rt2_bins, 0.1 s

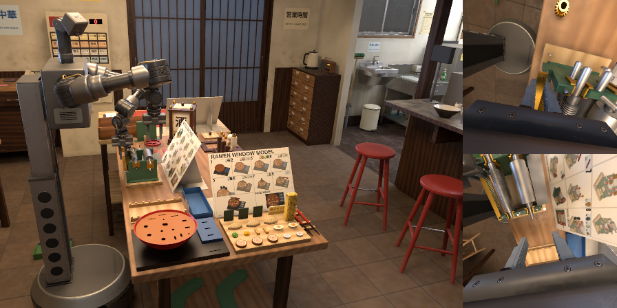R 430 -120 282, -1 1 -100, 100 0 -1, 49. L 276 58 113, 0 0 -100, 100 0 0, 15. Base. Camera 215 -1938 941, 30 87 -38, 95 -31 4

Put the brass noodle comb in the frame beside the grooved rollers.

0 128 128 128 128 128 128 141 130 128 127 128 128 128 255 128 128 128
